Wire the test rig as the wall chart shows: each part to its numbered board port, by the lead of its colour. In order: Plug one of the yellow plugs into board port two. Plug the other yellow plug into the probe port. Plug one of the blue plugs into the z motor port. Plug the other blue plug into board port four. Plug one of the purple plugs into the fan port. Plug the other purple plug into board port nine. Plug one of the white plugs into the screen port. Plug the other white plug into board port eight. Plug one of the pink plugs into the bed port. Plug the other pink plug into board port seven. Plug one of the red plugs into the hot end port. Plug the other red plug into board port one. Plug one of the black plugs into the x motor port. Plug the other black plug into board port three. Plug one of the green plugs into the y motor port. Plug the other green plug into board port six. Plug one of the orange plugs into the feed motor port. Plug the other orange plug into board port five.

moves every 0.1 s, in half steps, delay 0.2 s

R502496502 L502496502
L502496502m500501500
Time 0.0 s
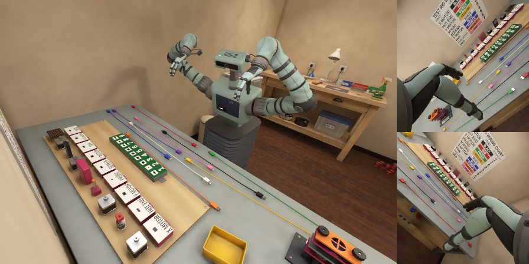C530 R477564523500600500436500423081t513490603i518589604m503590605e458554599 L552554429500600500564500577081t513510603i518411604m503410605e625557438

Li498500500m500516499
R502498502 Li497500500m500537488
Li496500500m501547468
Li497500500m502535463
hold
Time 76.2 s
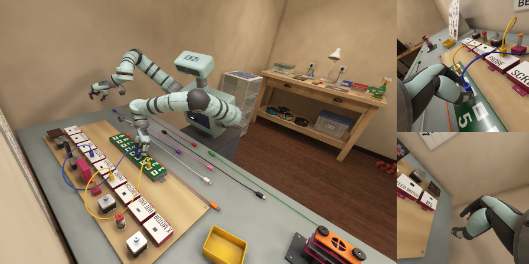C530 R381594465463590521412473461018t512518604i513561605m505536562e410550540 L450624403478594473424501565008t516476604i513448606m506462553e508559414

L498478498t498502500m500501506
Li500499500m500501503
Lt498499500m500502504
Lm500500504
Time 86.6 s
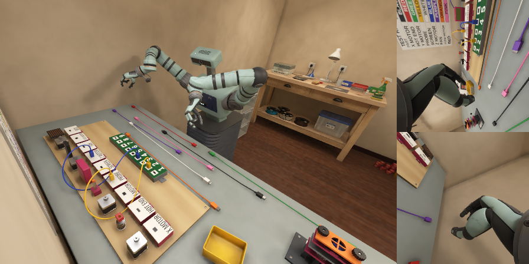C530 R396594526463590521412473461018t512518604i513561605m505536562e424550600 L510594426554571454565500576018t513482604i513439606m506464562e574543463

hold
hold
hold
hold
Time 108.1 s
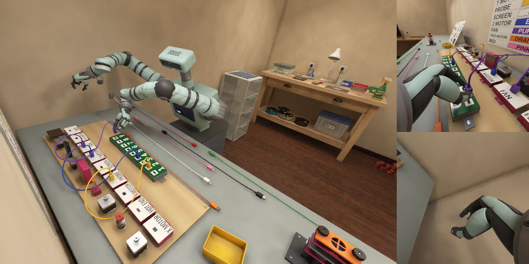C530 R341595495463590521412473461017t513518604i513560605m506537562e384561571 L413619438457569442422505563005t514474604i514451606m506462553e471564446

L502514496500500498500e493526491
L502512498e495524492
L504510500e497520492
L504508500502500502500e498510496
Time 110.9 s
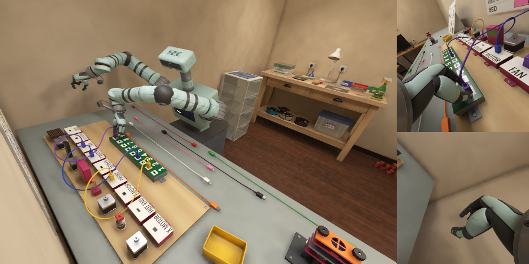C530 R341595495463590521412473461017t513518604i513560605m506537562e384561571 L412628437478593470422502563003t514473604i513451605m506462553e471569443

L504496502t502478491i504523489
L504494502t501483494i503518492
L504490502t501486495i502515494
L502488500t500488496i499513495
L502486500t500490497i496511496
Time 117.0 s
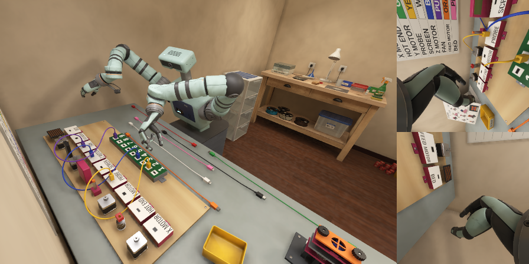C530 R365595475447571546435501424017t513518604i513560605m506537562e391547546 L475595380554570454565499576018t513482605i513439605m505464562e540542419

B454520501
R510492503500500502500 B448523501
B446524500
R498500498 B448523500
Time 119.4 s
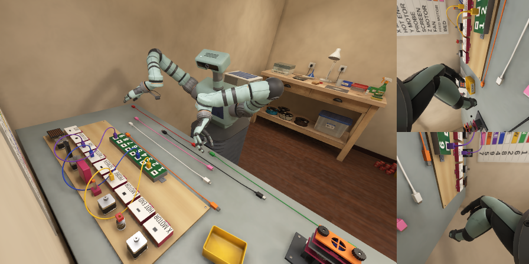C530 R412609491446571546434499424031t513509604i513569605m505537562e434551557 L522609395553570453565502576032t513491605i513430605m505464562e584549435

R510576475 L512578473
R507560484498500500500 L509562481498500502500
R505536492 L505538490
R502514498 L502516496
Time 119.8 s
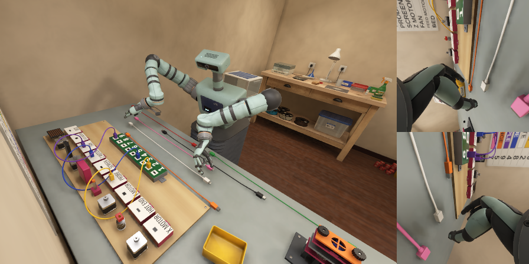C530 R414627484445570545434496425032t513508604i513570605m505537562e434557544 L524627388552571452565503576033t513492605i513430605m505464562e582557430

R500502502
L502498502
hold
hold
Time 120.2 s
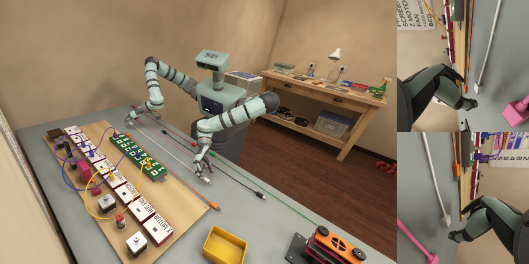C530 R414629484445571544435496425032t513508604i513570605m505537562e433559543 L525630387552571452565504576033t513492605i513430605m505464562e581558429

hold
R504510504500496500500t500506500i500495500 L502508502500502500500t500493500i500506500
R506524504500492500500t500512500i500489500 L500520504500504500500t500487500i500512500
R504526504500494500500t500512500i500488500 L500524504t500487500i500512500
R504522504500496502500t500511500i500488500 L500520502t500489500i500512500
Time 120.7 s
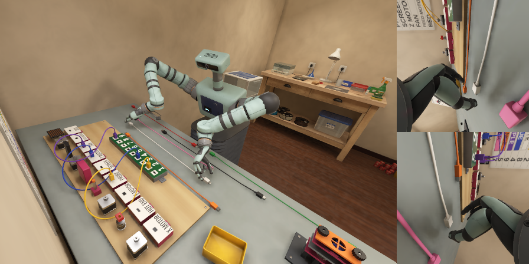C530 R414632484444571543437496423025t513513605i513565606m505537562e433560543 L525632388551571451567504575024t513486605i513435605m505464562e581560428

R502514504t500510500i500488500 L502512502t500489500i500512500
R502506502500498500500t500509500i500494500 L502506502t500498499i500503499
R502500502t500503500i501495500 Lt500492498i501508498m500500499
Rt500501499i501495499 Lt500497499i500504499m500499500
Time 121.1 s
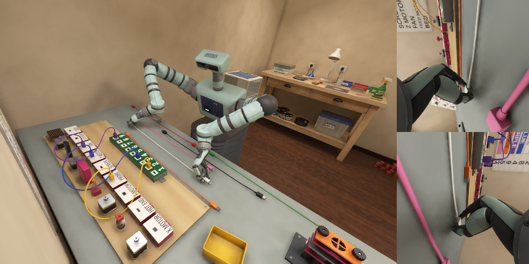C530 R415636484442570542439496421006t513525605i513552606m506537562e432562542 L525636388551571451567504574006t513474605i513447605m505464562e579561427

Rt501506498i502489497m500500499 Lt500492498i501509498m500500499
Rt501512496i502485495m500500497 Lt501487496i502513496m500500497
R502494502t502515495i502485494 L500494502t502485495i503514495
R502488502t502516495i502485494m500500497 L500488504
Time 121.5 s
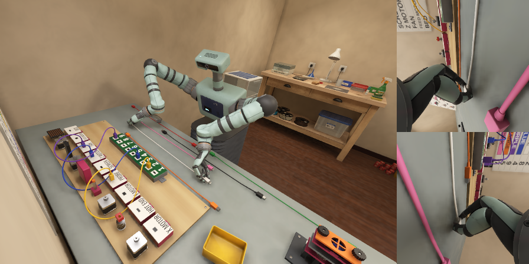C530 R415636484442570541439496421005t513526604i514549606m506537561e432562542 L524636388551571451567504574004t513473604i513450605m505464560e579561427

R504472498m500500497 L498470506i502513495m500500497
R508456497498500500500 L493454508
R510450499492506499500m500500497 L489450511499494508500m501500497
R508450499482514499500 L483450515499488518500
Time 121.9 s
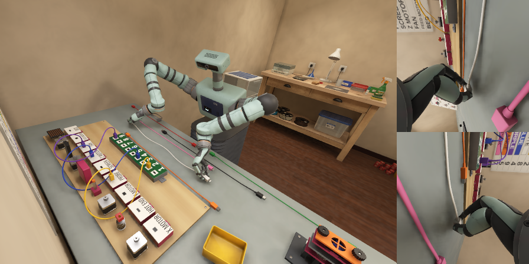C530 R415631484442571541439496421004t513526604i513549605m506537557e433559544 L524631388551571451567504574004t513473604i514450605m505463557e580559429

R508458501470522498500 L477458518498480530500m500500498
R508466503460528495500m500500498 L470466522499472540500
R508470505456530495500 L468468524499470544500
R508470505456532497500 L468468524499470544500m500499498
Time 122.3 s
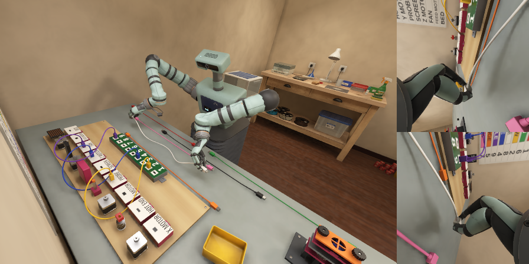C530 R418623483450580533427482434004t513526604i513549605m506537555e434556547 L518623392541580457552517583004t513473604i514450605m505463555e580556430

R508468505456532497500m500501499e501492508 L470470524499468544500
R510470507456532495500e504492506 L472470524499468544500
R510470507456532495500 L470470524499470544500
R510470507456532497500 L470472524499470544500
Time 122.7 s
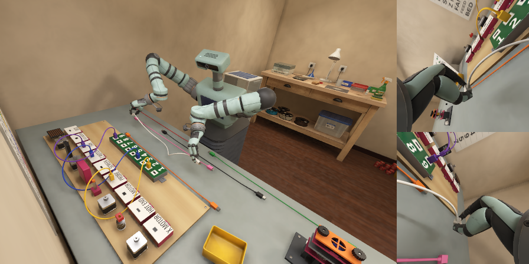C530 R419617483460590515413467463005t513526604i513549605m506538553e434554550 L510617397521591464522532592004t513473604i514450605m505463553e576555431

R510472507456532497500e504492506 L470472524497468544500
R510472505456532495500e506490504 L470472524497468544500e469492510
R510472505456532495500 L470470524499470544500e471492510
R512472507456532497500 L470470526499470544500e471496508
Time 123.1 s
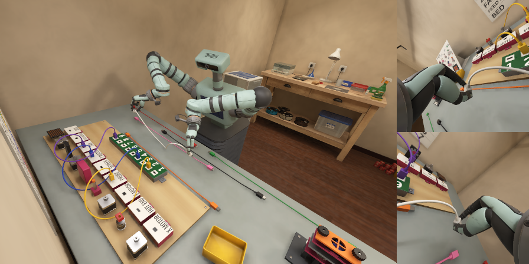C530 R421611484464593492407464498005t513526604i513549605m506538553e434552553 L502611402498593464488535593004t513473604i514450605m505463553e571554432

R512472507456532497500e504494502 L470472526499470544500e467492514
R510472505456532495500e504492502 L470474526499470544500e467492514
R510474505456532495500 L472474526499470544500e469498510
R512474505456532497500 L470474526499470544500e465494516
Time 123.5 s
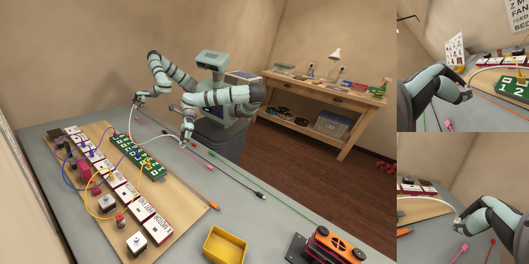C530 R424605484463587467410475536005t513526604i513549605m506538553e435550555 L493604408473587459452524584004t513473604i514450605m505463553e566552435

R512474505456532497500e502498498 L470474526499468544500e463496516
R512474505458530497500e506492498 L470472524499470544500
R512480505466524498500e502498498 L477480520498476534500
R508484503476516498500e498504496 L485486515498484524500t503486496
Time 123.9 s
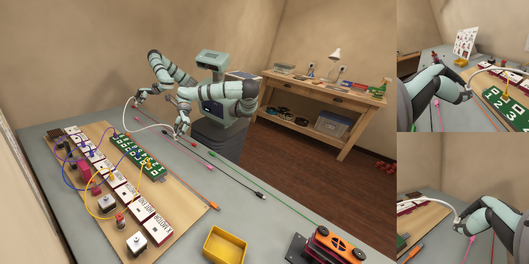C530 R425600484456576452420492559005t513526604i513549605m506538553e435549556 L487600412458576451431508572004t513473604i514450605m505463553e559550438

R504490500486508499500e498502496 L493490508499492514500
R504496500496504500500e498502496
R504498502
L502498500500500500500
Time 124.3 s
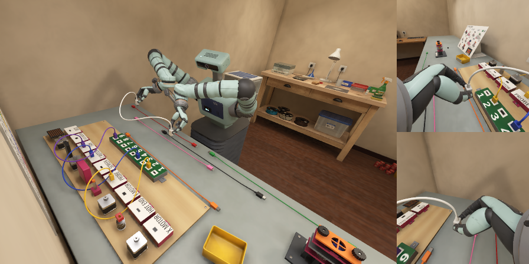C530 R426598484453571447425500566005t513526604i513549605m506538553e435549556 L484598414453571447425500566004t514473604i514450605m505463553e556551439

hold
L502496502
R502496502
Rt503516495
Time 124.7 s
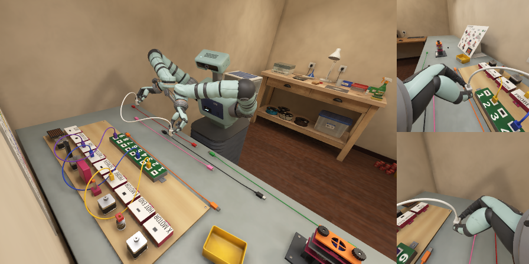C530 R426598484453571447425500566005t513526604i513549605m506538553e435549556 L484598414453571447425500566004t514473604i514450605m505463553e556551439

hold
hold
hold
hold
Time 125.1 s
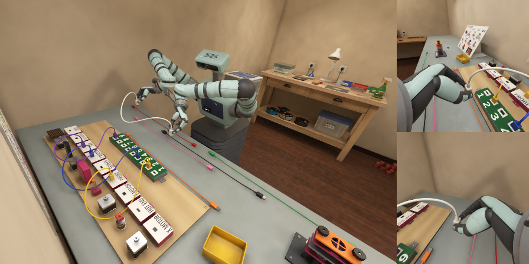C530 R426598484453571447425500566005t513526604i513549605m506538553e435549556 L484598414453571447425500566004t514473604i514450605m505463553e556551439

hold
hold
hold
hold
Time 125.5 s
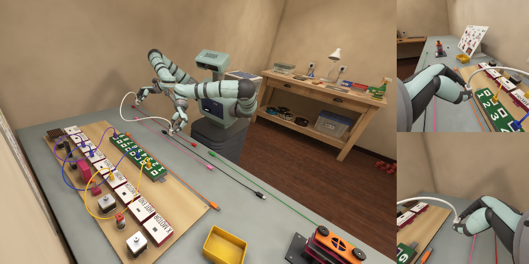C530 R426598484453571447425500566005t514526604i513549605m506538553e435549556 L484598414453571447425500566004t514473604i514450605m505463553e556551439

hold
hold
B502499500
B511497500
B523494500
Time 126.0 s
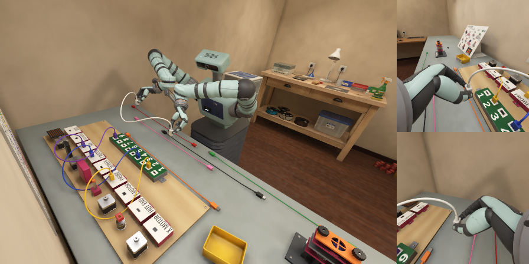C530 R426598484453571447425500566005t514526604i513549605m506538553e435549555 L484598414453571447425500566004t514473604i514450605m505463553e556551439

B535490499
B544488499
B549487500
B551486500
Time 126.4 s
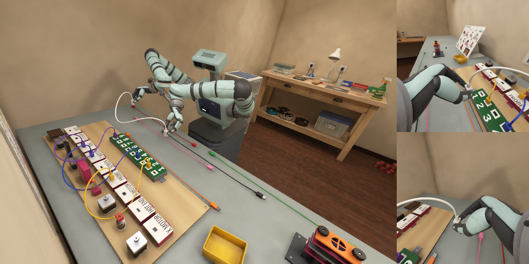C530 R416598478453571447425499566005t514526604i513549605m506538553e423550547 L474598407453571447425500566004t514473604i514450605m505463553e543551430

B550486499
B545487499
B536490499
B525493500
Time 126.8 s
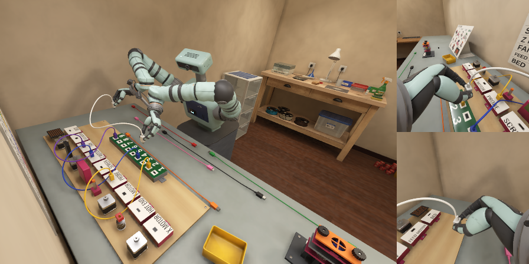C530 R396598465453571447425500566005t514526604i513549605m506538553e404549535 L454598394453571447425500566004t514473604i514450605m505463553e525551418

B513496500
hold
hold
hold
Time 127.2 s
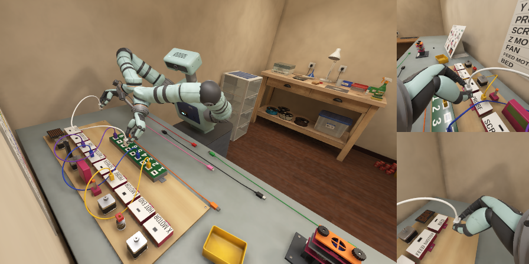C530 R388598460453571447425500566005t514526604i513549605m506538553e398549532 L446598389453571447425500566004t514473604i514450605m505463553e519550414

hold
hold
hold
hold
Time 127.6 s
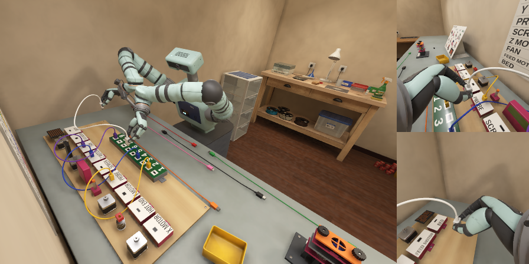C530 R389598460453571447425500566005t514526604i513549605m506538553e398549531 L446598389453571447425500566004t514473604i514450605m505463553e519551414

hold
hold
hold
hold
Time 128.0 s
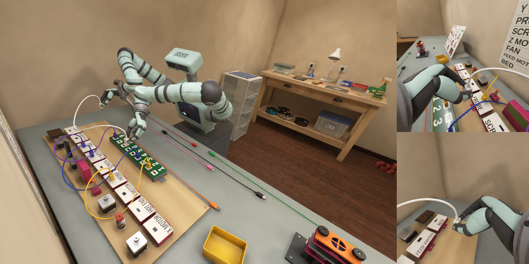C530 R389598460453571447425500566005t514526604i513549605m506538553e398549531 L446598390453571447425500566004t514473604i514450605m505463553e519551414

hold
hold
R495498508 L482508503500498500500
R485500517 L460520501e449514517
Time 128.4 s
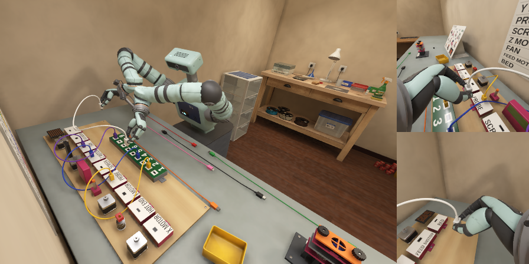C530 R388598460453571447425500566005t514526604i513549605m506538553e398549531 L446598389453571447425500566004t514473604i514450605m505463553e519551414

R474504526 L434534502498496502500e426524527
R468504532 L416542504496494502500e407538538
R468504534 L420548501498494502500e413548536
R472502532 L436548496498496502500e428558525
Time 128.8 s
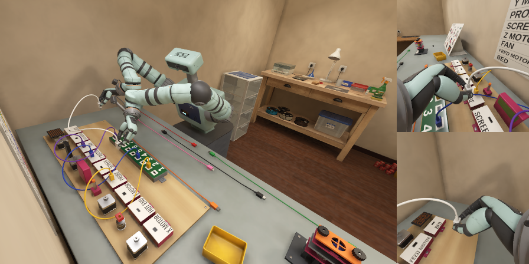C530 R383599465453571447425500566005t514526604i513549605m506538553e395551538 L432606389455570445423501563004t514473604i514450605m505463553e503556420

R482498523 L459546489498498502500
R491498511 L479542485
R498496504 L491526487
L496512494
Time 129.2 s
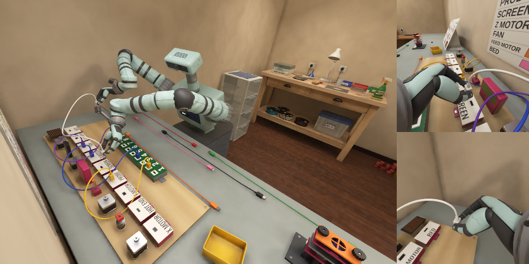C530 R378600470453571447425500566005t514526604i513549605m506538553e394553544 L421616387456570443421501561004t514473604i514450605m505463553e492566423

L502502498
L502498500
hold
hold
hold
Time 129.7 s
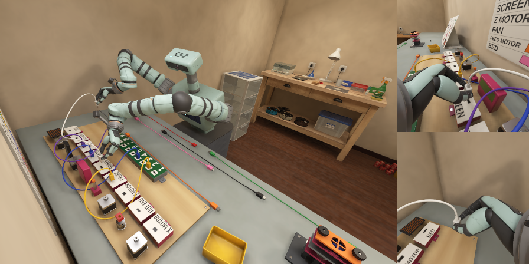C530 R378600470453571447425500566005t514526604i513549605m506538553e393553544 L420618386456569443421501562004t514473604i514450605m505463553e491568423

hold
R504496500 L504496500
L506496498
R504496500
hold
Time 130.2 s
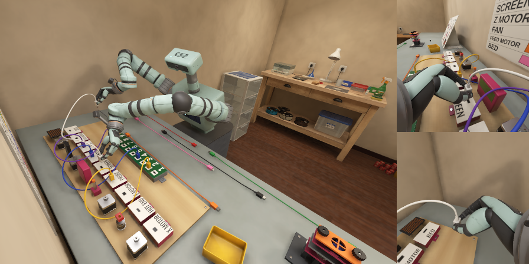C530 R378600470453571447425500566005t514526604i513549605m506538553e394553544 L421618386456569443421501562004t514473604i514450605m505463553e492568423

R504496500t501516495
hold
hold
L502502500
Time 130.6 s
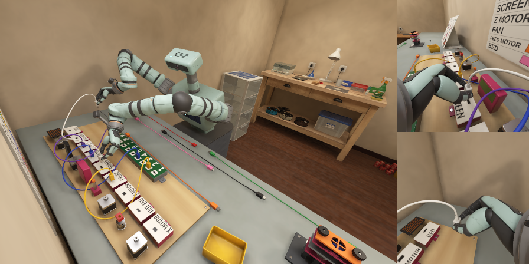C530 R378600470453571447425500566005t513526604i513549605m506538553e394553544 L421618385456569443421501562004t514473604i514450605m505463553e492568423

L502510498
L500516496500502500500
L500518498
L502514500
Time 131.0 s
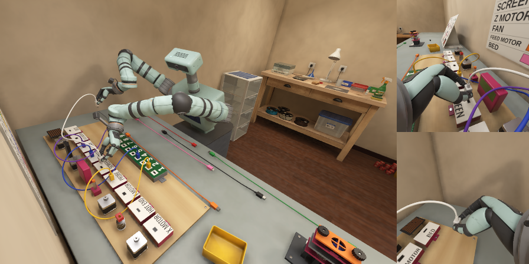C530 R378600470453571447425500566005t513526604i513549605m506538553e394553544 L420622385456569443422501562004t514473604i514450605m505463553e491569422

L502510500
L502508500t501486496i502514495
L502508500500502500500
L504506500e496504504
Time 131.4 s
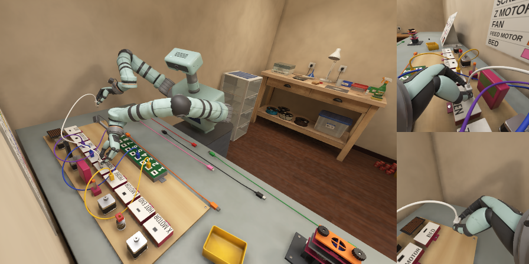C530 R378600470453571447425500566005t513526604i513549605m506538553e394553544 L420624385455569443422501563004t514473604i514450605m505463553e491571422

L504506498e493500508
Le494506504
hold
hold
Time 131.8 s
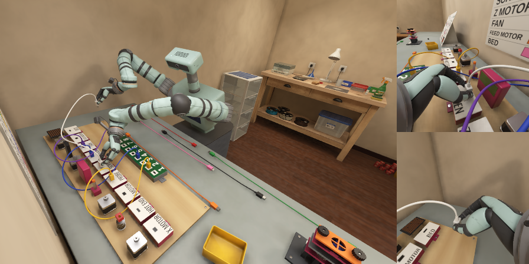C530 R378600470453571447425500566005t513526604i513549605m506538553e393553544 L420625385455569443422501563004t515473605i514450605m505463553e490570423

R502496498
hold
L502502498502500498500t499483494i502517493
L500500498513500489500t500473487i504526486m500500501
L500496498523500482500t501469484i505530483
